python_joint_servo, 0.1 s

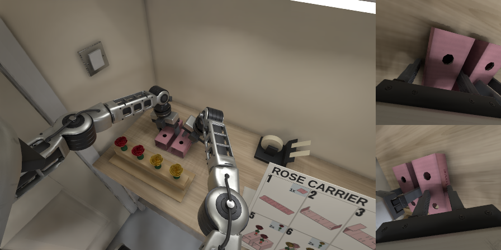R joints 81 -5 -85 25 -79 68 25, 617 38 57, 9 42 -90, 4 -91 -41, 39. L joints 83 7 -101 25 108 -77 18, 617 138 24, -2 -17 -99, 4 -98 17, 77. Torso joints 404. Camera 227 -150 655, 57 29 -77, 47 -88 2
right.servo_j([1.421, -0.087, -1.486, 0.442, -1.380, 1.189, 0.432])
right.gripper.move(0.039)
left.servo_j([1.457, 0.128, -1.760, 0.442, 1.878, -1.349, 0.319])
left.gripper.move(0.077)
torso.move(0.404)

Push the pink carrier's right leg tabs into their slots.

right.servo_j([1.409, -0.099, -1.495, 0.429, -1.390, 1.173, 0.428])
left.servo_j([1.472, 0.109, -1.783, 0.435, 1.851, -1.371, 0.342])
left.gripper.move(0.078)
